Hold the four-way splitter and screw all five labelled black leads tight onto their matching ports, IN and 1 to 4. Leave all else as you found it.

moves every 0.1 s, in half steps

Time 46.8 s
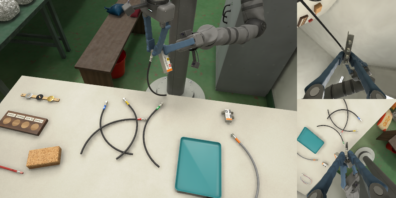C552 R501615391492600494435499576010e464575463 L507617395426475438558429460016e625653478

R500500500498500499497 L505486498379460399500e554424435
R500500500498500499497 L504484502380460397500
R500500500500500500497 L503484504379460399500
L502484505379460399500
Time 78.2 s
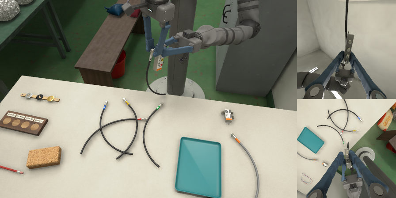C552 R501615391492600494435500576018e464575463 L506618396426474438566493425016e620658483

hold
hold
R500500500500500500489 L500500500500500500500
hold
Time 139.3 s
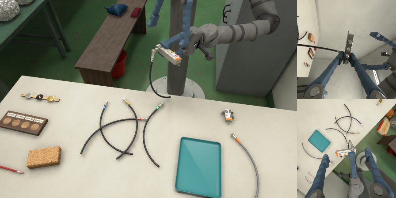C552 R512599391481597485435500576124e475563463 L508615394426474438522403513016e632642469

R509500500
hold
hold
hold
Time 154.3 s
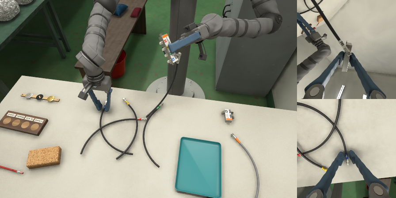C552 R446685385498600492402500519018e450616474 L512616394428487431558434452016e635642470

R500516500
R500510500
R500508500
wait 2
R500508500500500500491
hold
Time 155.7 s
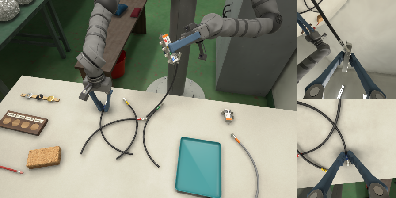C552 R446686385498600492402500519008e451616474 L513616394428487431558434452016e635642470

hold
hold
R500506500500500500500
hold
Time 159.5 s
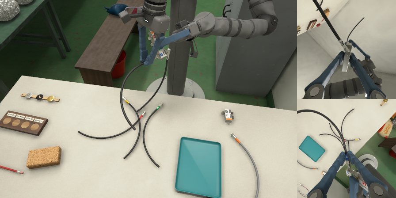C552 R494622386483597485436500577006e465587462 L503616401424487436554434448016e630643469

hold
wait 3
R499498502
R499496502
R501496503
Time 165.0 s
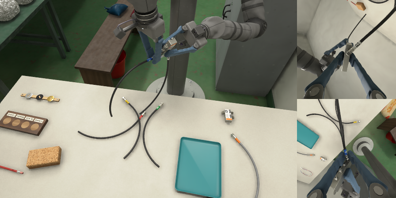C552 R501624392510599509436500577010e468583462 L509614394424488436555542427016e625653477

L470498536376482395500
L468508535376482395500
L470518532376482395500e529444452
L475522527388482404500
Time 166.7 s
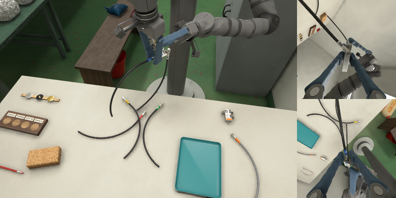C552 R502624392510599509436500577018e468583462 L503617402424487437548423458016e631641467

hold
L502496496514502512500
L510488489549508541500
L517482480585514571500
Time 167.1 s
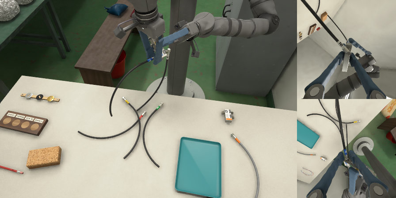C552 R501624392510599509436500577018e468583462 L503616401424488436551428452016e630642468

L525480473610518593500
L529484465623520602500
L532494465626520605500
L530504464626520608500e475542539
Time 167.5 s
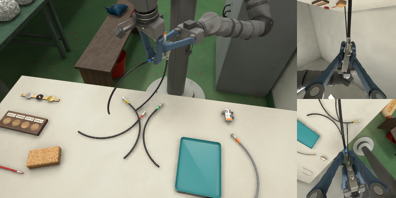C552 R502624392510599509436500577018e468583462 L507614397423488437564498423016e627649473

L529514465628520609500e473542540
L523518469614518597500e474536536
L516514477580512568500e480526526
Le487516516
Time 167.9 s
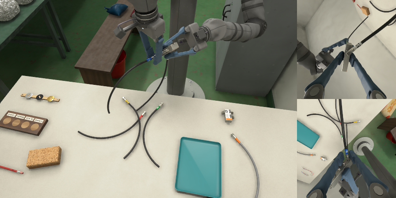C552 R501624392510599509436500577018e468583462 L510616392423488437538570440016e624654479

hold
L501502498
hold
L500500500500500500500
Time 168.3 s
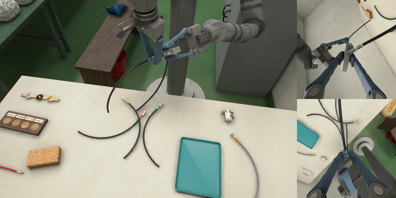C552 R501624392510599509436500577018e468583462 L511617391424487436533577445016e623655480

hold
hold
hold
R500500500500500500489
hold
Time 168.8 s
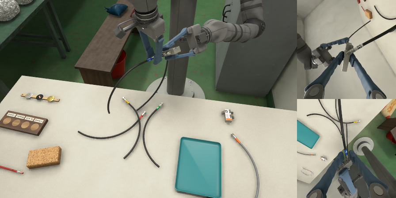C552 R501624392510599509436500577018e468583462 L511617391424488437533577445016e623655479

hold
hold
hold
hold
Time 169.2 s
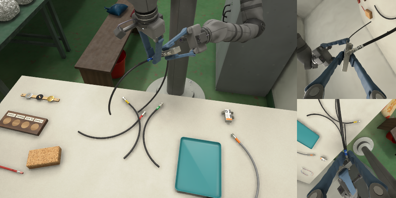C552 R501624392510599509436500577010e468583462 L511617391424487436533577445016e623655480

R500498500500500500497
R500498500500500500497
R502498501500500500497 L495498504486498488500
R502498501500500500497 L489488512451492459500
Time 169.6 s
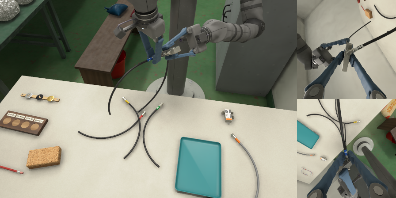C552 R501624392510599509436500577010e468583462 L511616391424487436535574443016e623655480

R502498501500500500497 L482482522415486429500
L475482530389482406500
L473488535378480396500
L469498538374480392500
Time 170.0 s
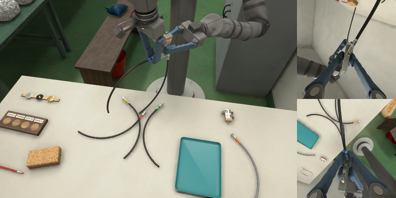C552 R501624392510599509436499577010e468583462 L508614396424487436563513423016e626651476

L468508535372480391500
R503498499501500498497 L469518534370480390500
R503498499501500498497 L473524526384482402500
R503498499501500498497 L483520516419488431500
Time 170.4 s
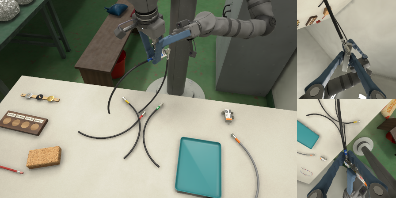C552 R501624392510599509436499577010e468583462 L503616401425487436556435448016e629645470

R502498501500500500497 L492512507455494461500
R502498501500500500497
R500498500500500500497
R500498500500500500497
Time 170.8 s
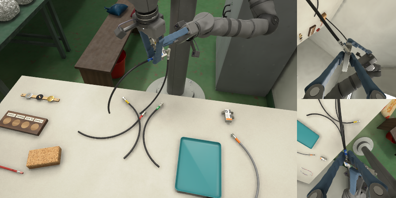C552 R502624392510599509436500577010e468583462 L503617402424487436548423458016e630642468

R500500500500500500497
R500500500500500500497
R499500502500500500497
R499500502500500500508
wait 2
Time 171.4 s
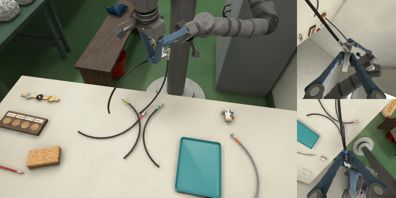C552 R502624392510599509436500577013e468583462 L503617402424487436548423458016e630642468

hold
L498498499
hold
R500498500 L501494498514502512500
L509486491549508541500e496514512
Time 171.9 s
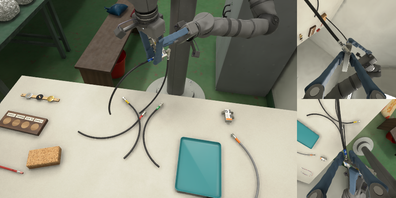C552 R501624392510599509436500577018e468583462 L503617402424488436548423458016e630642468

R502496501 L518478482583514570500
L527478474610518593500
R500498500 L530484468622520604500
L532494465626522608500
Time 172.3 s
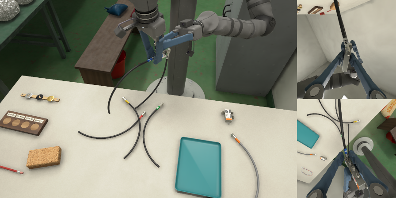C552 R502623392510599509436500577018e468583462 L506614398424488436564476427016e629647472

L530504464626520608500
L529514465626520608500
L525518470612518596500
L517514480580512568500
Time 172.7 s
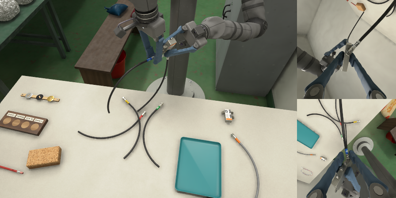C552 R502623392510599509436500577018e468583462 L510616393424488437546558433016e624654478

L508506488
hold
L501500498506500505500
hold
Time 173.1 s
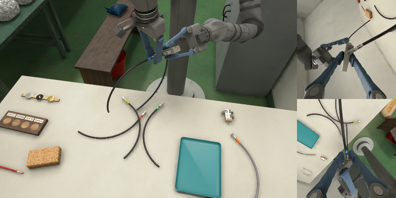C552 R501623392510599509436500577018e468583462 L511616392424487436533577445016e622656480

hold
R500500500500500500489
hold
hold
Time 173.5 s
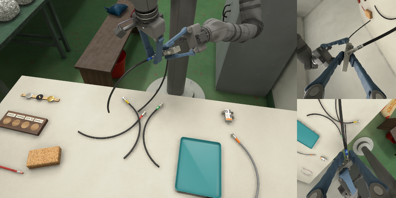C552 R502623392510599509436500577018e468582462 L511616392424487436533577445016e622656481

hold
hold
hold
hold
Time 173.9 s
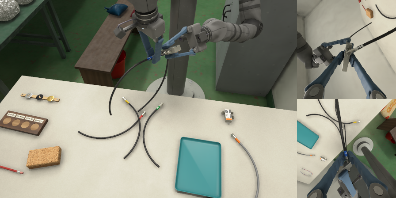C552 R501624392510599509436499577007e468583462 L511616391424486436533577445016e622656481

hold
L495504504487500486500
L489496512454492458500
L484490523418486428500
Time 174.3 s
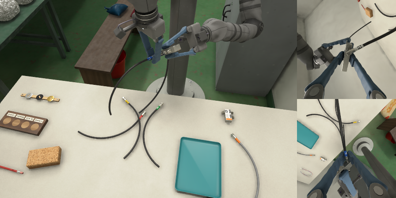C552 R501624392510599509436499577006e468583462 L511615392424486436537572441016e622655480

R504494500 L475490532390482407500e533462463
L472496537376480395500e538452457
R504492500499500497500 L469504538372480391500e538448452
R504492500 L467514537371478388500
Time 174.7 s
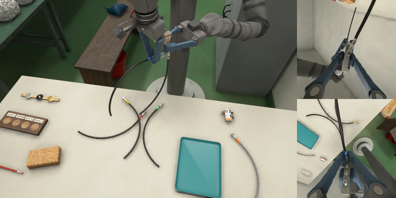C552 R501624392509599509436499577007e468583462 L507613397425485436565503424016e626651475

L467524533374478387500
L473530526388480399500
L483526516422488428500
L492518507456494459500
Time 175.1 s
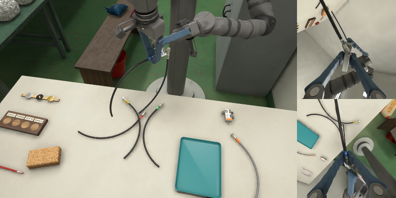C552 R501624392510599508436500577007e467583462 L503615402425486436554431452016e629644469

hold
L498510499
hold
hold
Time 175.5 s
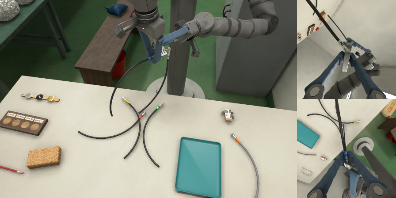C552 R502624392510599508436500577007e467583462 L503615402424486437549423459016e630642468

hold
R502496501500500500511
hold
hold
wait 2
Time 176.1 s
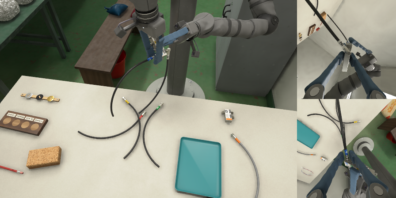C552 R502623392510599508436500577018e467583462 L503616402424486437549423458016e630643468

hold
hold
R500500500
L502496496514502512500
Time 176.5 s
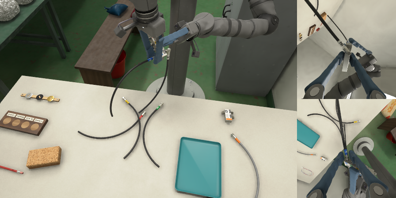C552 R502623392510599508436500577018e467583462 L503617402424487436548423458016e630642468

R500500500500498500500 L510488489549508541500
R498500499 L519482481585514571500
L525480473610518593500e483540534
R498500499 L531484466622520604500e481542537
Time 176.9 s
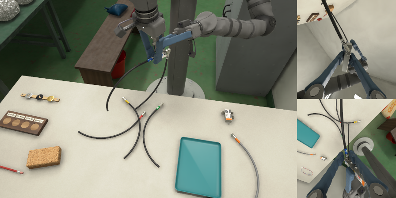C552 R502623392510599508435500576018e468583462 L505615400424487436562457434016e629646471

L532494465625522607500e477542540
L530504464626522608500e472544542
L528514463626522608500
L523518469614518597500
